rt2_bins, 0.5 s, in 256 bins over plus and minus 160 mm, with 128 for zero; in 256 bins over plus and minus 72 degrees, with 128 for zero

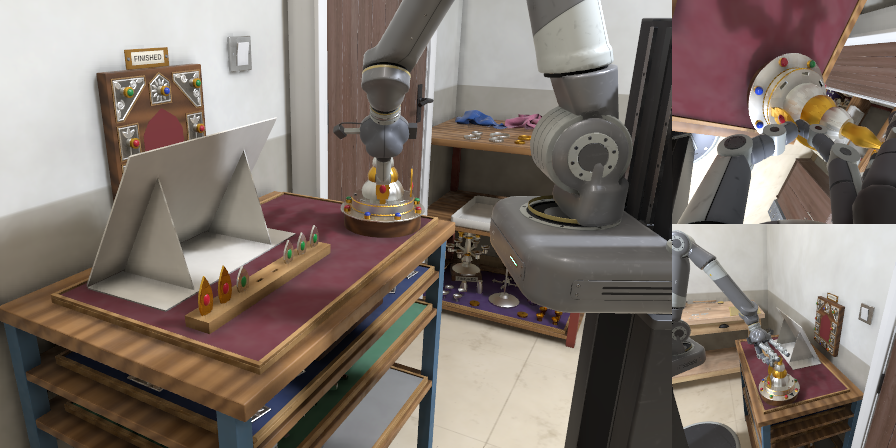R 327 -376 151, -3 -52 -85, -4 -85 52, 0, tips 0 6 168, 30 126 155, 0 23 181, -30 127 155. Base. Camera 409 871 486, 2 -94 -34, -100 -2 0

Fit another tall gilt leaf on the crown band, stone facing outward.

0 128 128 120 128 128 128 255 128 128 128 128 128 128 128 128 128 128 128 128 128 128 128
